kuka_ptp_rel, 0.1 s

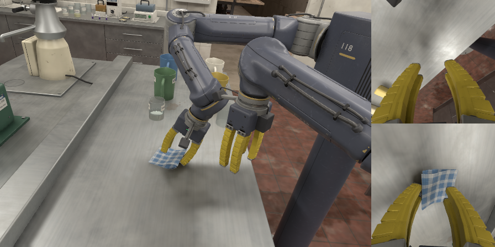R joints 91 36 -110 115 -145 105 12, 556 -222 26, 21 -28 -94, 57 -75 34, 51. L joints 86 17 -80 105 -135 124 148, 520 0 155, 0 0 -100, -97 -23 0, 51. Camera 909 320 542, -49 -70 -53, -84 53 9

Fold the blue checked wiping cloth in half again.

R: PTP_REL {A1 -1.14, A2 0.97, A3 2.06, A4 -0.28, A5 2.95, A6 -1.58, A7 -0.98}
R: GRIP(49.7)
L: GRIP(49.9)
